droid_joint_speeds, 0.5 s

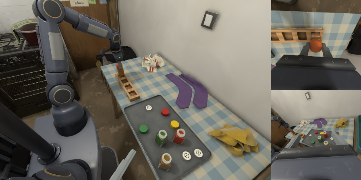R joints 32 -27 -13 125 57 75 86, 319 -265 1167, 71 64 -28, 60 -77 -24, 110. L joints 21 12 -8 100 -24 52 -13, 400 459 959, 10 12 -99, -7 99 12, 43. Torso joints 482. Base. Camera 264 -300 1453, 23 67 -70, 95 -32 1

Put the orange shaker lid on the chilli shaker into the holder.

[0.00, 0.00, 0.00, 0.00, 0.00, 0.00, 0.00, 0.00, 0.00, 0.02, -0.01, 0.04, -0.01, -0.06, 0.03, 0.70, 0.000, 0.000, 0.000, 0.000]
